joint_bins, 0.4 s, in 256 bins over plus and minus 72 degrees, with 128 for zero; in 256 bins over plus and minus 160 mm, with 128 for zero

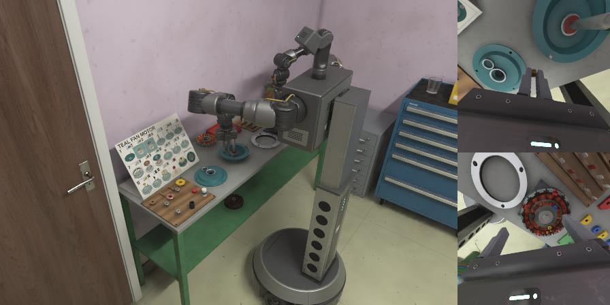R joints 110 53 -123 124 -69 0 -70, 420 -360 185, 0 0 -100, 73 -68 0, 110. L joints 90 17 -110 107 -71 -6 -43, 460 124 106, 0 0 -100, -67 -75 0, 11. Torso joints 806. Base. Camera -494 1378 1121, 50 -67 -55, -80 -60 0

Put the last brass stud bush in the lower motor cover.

128 128 128 128 128 128 128 255 123 118 128 120 128 126 136 18 128 128 128 128
